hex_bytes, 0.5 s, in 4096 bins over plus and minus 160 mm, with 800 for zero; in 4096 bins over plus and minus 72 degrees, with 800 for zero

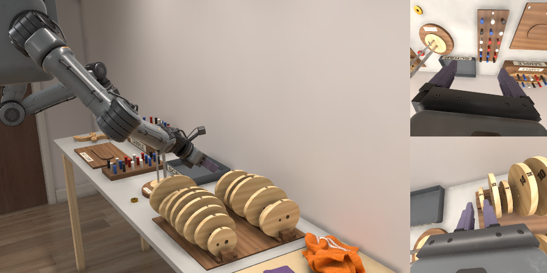R -5 666 1741, 65 64 40, 49 5 -87, 24. L -381 558 2075, 32 94 11, -33 0 94, 94. Base. Camera 818, -1 30 95, 100 4 0

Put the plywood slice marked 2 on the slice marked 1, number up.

7EC84384B7DD7FA7CDBFF800800800800800800000800800800
